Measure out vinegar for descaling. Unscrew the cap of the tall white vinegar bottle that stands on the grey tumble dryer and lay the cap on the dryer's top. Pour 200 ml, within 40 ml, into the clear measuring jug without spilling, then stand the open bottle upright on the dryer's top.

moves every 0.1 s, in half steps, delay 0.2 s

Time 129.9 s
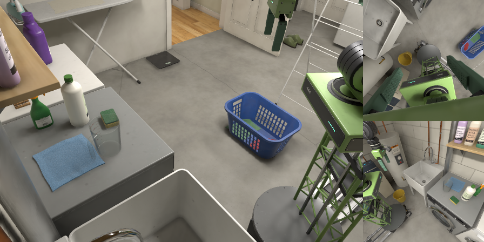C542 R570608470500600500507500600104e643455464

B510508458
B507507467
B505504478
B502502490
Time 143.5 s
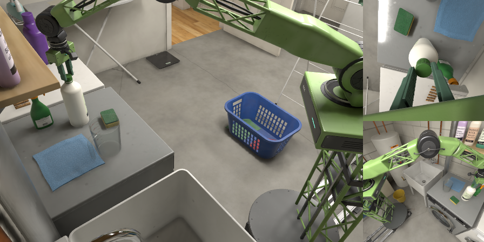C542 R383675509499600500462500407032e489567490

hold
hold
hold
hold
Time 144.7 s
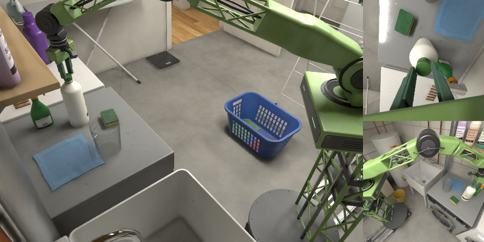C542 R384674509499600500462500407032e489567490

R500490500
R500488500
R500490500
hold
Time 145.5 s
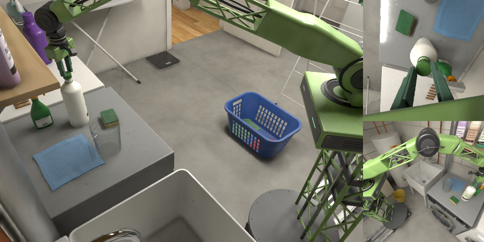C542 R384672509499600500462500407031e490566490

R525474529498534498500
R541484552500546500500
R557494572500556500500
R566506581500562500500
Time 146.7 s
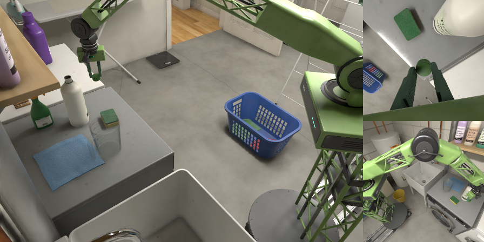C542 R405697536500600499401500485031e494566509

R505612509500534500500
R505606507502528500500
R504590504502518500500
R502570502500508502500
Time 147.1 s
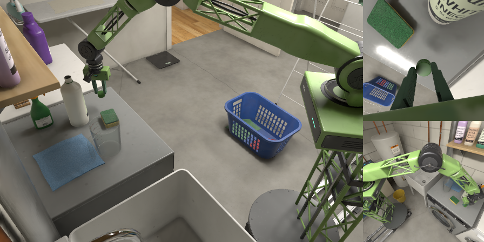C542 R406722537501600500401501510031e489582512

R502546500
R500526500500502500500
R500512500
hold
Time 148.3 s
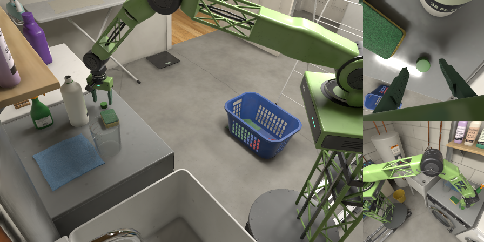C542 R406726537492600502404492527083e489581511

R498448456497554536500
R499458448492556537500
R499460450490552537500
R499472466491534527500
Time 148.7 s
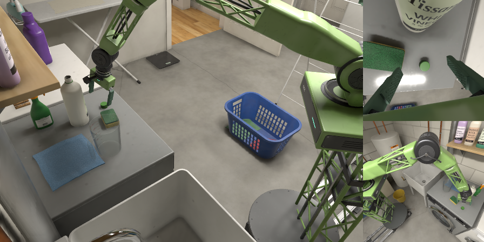C542 R405714528468594508427470562104e494563504

R500488482493516513500
R499496492495510506500
R499494494497508506500
R501492494499508506500
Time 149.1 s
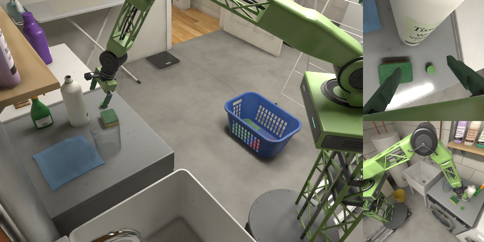C542 R405710523457590510445465576104e495557500

R501494492497508508500
R499494488495508508500
R497494488495506508500
R499494492495506508500
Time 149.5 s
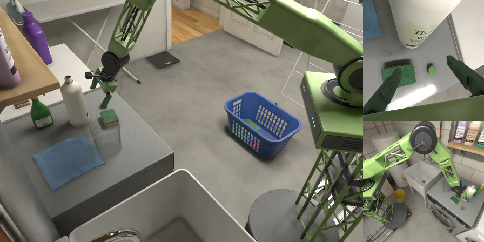C542 R405709521453587512452463580104e496556499

R501492494495508506500
R501492492495508506500
R499492490497508508500
R500488484493514513500
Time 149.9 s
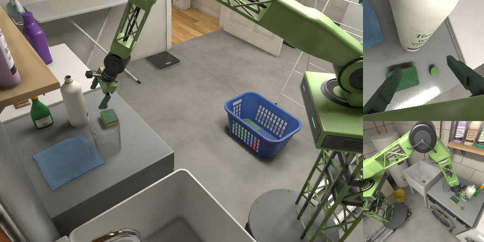C542 R405707519449585512458464583104e496554498

R501476470484524525500
R500466460477534534500
R496464455470538539500
R492466457468536543500
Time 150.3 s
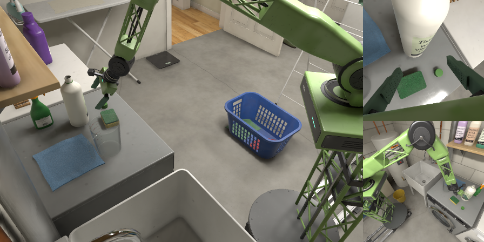C542 R405702513437577513480468593104e497551494

R483478470468532543500
R475492484468528539500
R474504495475520530500
R478506502484512521500
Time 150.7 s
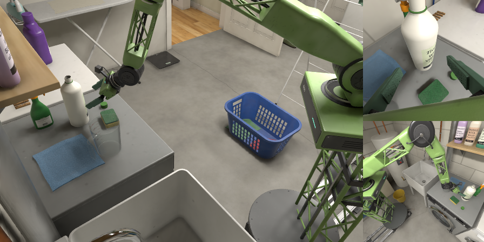C542 R402697506420558514511491599104e495553490

R488502503493506511500
hold
R500502500
hold
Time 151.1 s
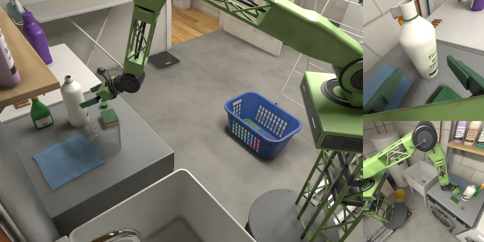C542 R399698506415551515517500598104e493557490

hold
hold
R488508503
R471518505
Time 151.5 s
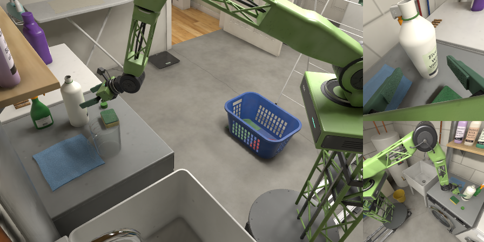C542 R399698506415551515517500599104e493558490

R453530509
R441534510
R443534511
R451530509
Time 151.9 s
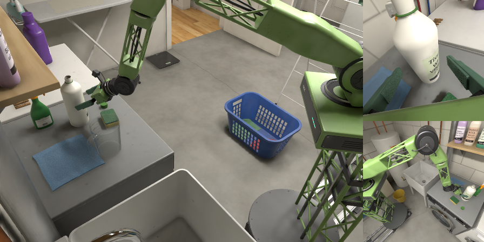C542 R389704508415551515517500599104e490566490

R465522507
R476512504
R490506501
hold
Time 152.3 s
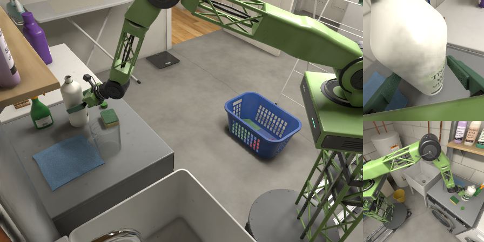C542 R381709510415551515517500599104e487574491

hold
R500500500
R500500500498500500474
hold
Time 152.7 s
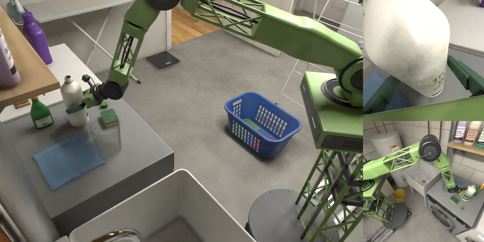C542 R381709510415551515517500599104e487574491

hold
hold
hold
hold
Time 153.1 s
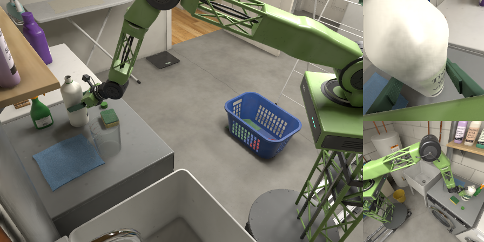C542 R381709510415551515517500599083e487574491

hold
R500500500500500500494
hold
hold
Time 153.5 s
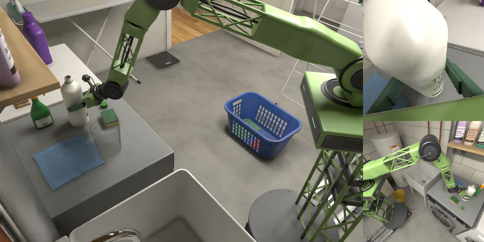C542 R381709510415551515517500599082e487574491

hold
hold
R500486500
R500468500502500500500
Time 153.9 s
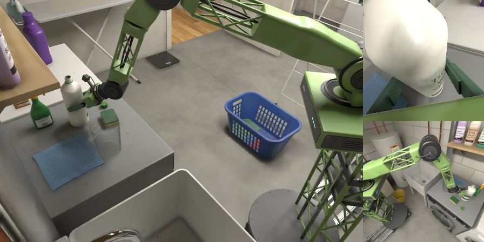C542 R381709510415551515517500598082e487574491

R506440497506496501500
R521422492512492501500
R531432489520486502500
R540454486524482500500
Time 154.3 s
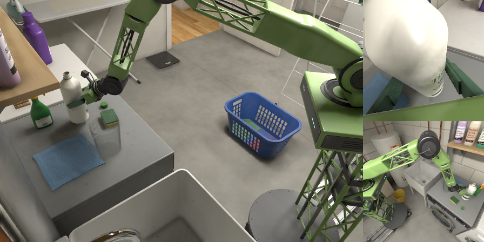C542 R383699509416551515514495599082e490564490

R542472486526480501500
R542476486528480501500
R542482484530480501500
R538488484530482503500
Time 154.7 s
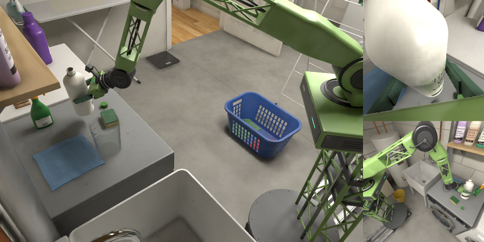C542 R392692506414549512500476597082e494556490

R535492487530482505500
R533498489530484505500
R531504489529486507500
R531506487531486507500
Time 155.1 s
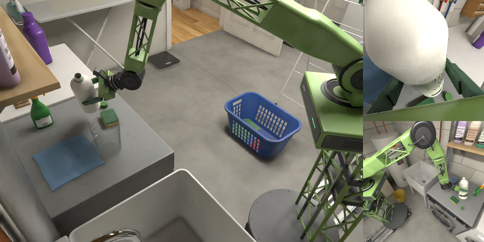C542 R399691503411545511488454588082e495554489

R531506489531484507500
R531506489529484509500
R529506491527486509500
R525506490525488506500
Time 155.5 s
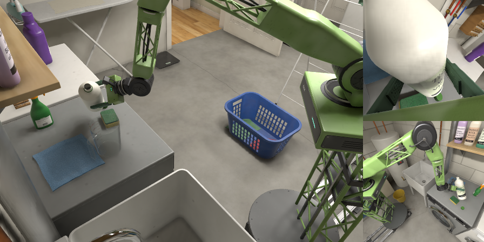C542 R406693500408538510481435573082e493557489

R519502492518492504500
R513500495512496503500
R506498499
R502498500504498502500
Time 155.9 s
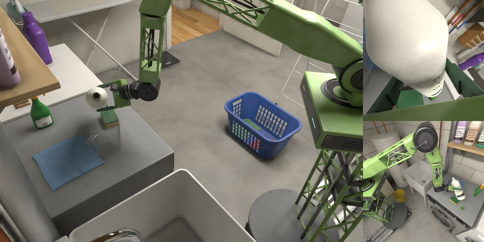C542 R410694499406534509478424562082e492559489

hold
hold
R502492500505500507500
R502490502513502509500
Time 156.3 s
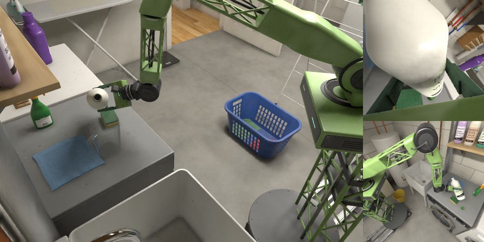C542 R410695499406534509478424561082e492560489

R500494504521502510500
R500494504525500510500
R499490508529500513500
R497486512531500513500
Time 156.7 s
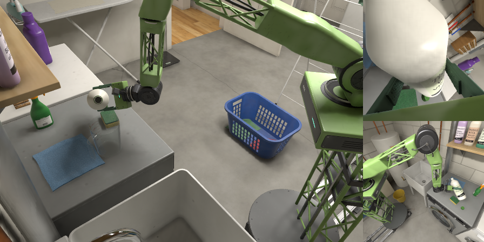C542 R410694500404526513483415549082e490563488

R497484510529500511500
R497482510525500510500
R499482506521500510500
R500486504517500508500
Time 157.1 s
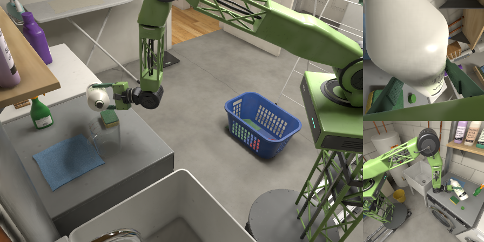C542 R410691502403515518490405530082e489567488

R500488502516500506500
R500486502514500505500
R500488502511500507500
R500490500508500505500
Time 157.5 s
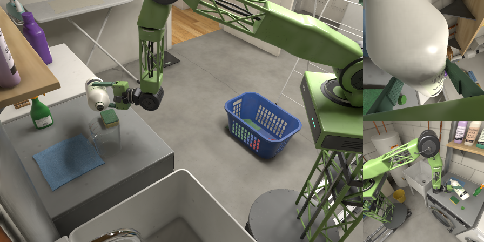C542 R409689503402510519494402519082e488568488

R500490500506500505500
R500488500506500505500
hold
hold
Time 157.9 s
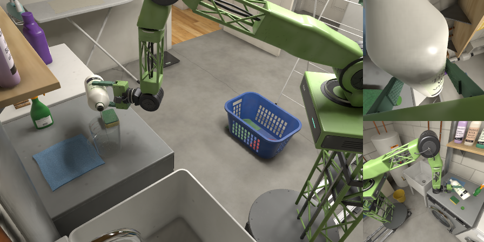C542 R409688503402507520496401514082e488569488

hold
hold
hold
hold
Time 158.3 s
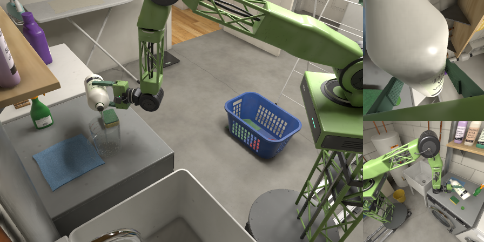C542 R409688503402506520496401514082e488569488

hold
R502494500
hold
hold
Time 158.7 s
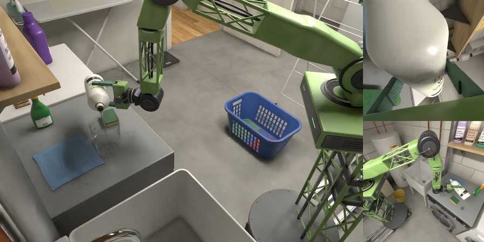C542 R409688503402506520496401514082e488569488

hold
hold
hold
hold
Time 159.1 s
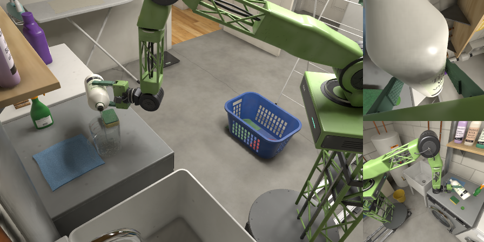C542 R409687503402506520496401514082e488569488

hold
hold
hold
hold
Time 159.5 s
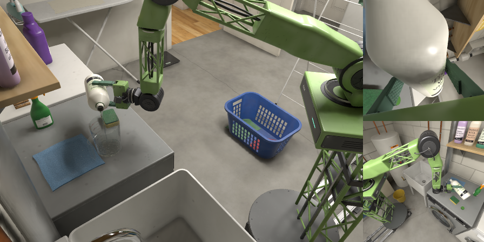C542 R409687503402506520496401514082e488569488

hold
hold
hold
hold
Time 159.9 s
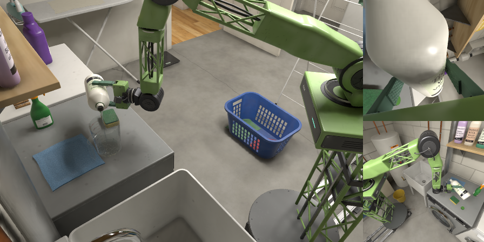C542 R409687503402506520496401514082e488569488

hold
hold
hold
hold
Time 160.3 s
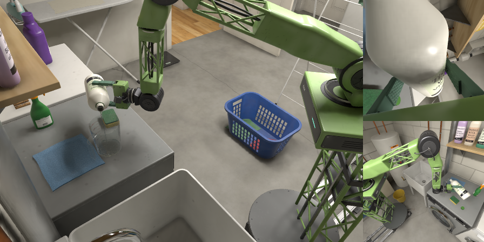C542 R409687503402506520496401514082e488569488

hold
R500496500504500500500
R498494500506500501500
R498492500506500503500
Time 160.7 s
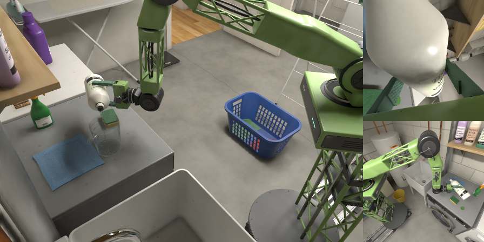C542 R409688503402507520496401513082e488569488

R500492500
R502492500504500502500
R502492498504500502500
hold
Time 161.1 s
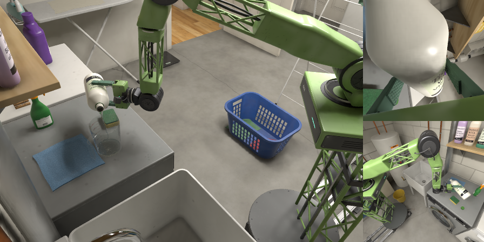C542 R409687503402506520496401510082e488569488

R500496500502500502500
hold
hold
hold
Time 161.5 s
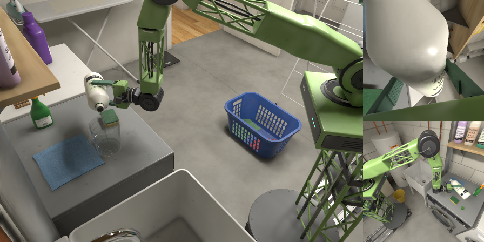C542 R409686503402505520497400509082e488569488

hold
hold
hold
hold
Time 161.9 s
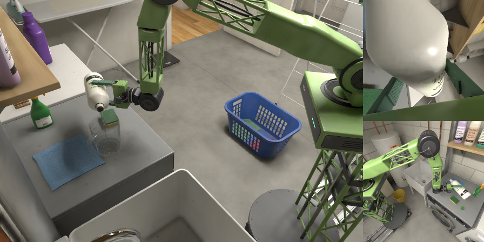C542 R409686503402505520497400509082e488569488

hold
hold
hold
hold
